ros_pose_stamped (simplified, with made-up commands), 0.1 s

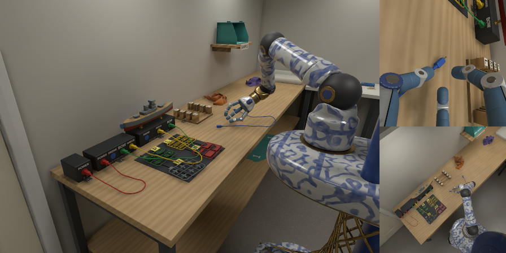R 518 -253 52, 55 60 -58, 83 -39 39, 30, tips 0 -23 146, 20 11 146, -20 11 146. Base. Camera 49 826 514, 51 -76 -41, -83 -55 0
pose: {position: {x: 0.5183, y: -0.2528, z: 0.0517}, orientation: {x: -0.699, y: -0.547, z: -0.455, w: 0.074}}
gripper: {position: 0.0298}
thumb: {thumb_x: 0.0000, thumb_y: -0.0226, thumb_z: 0.1464}
index: {index_x: 0.0201, index_y: 0.0114, index_z: 0.1465}
middle: {middle_x: -0.0199, middle_y: 0.0115, middle_z: 0.1464}
base: {forward: 0.0000, left: 0.0000, turn_left: 0.000}

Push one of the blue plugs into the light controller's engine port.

pose: {position: {x: 0.5281, y: -0.2403, z: 0.0494}, orientation: {x: -0.708, y: -0.535, z: -0.456, w: 0.066}}
gripper: {position: 0.0300}
index: {index_x: 0.0202, index_y: 0.0115, index_z: 0.1464}
middle: {middle_x: -0.0206, middle_y: 0.0118, middle_z: 0.1469}
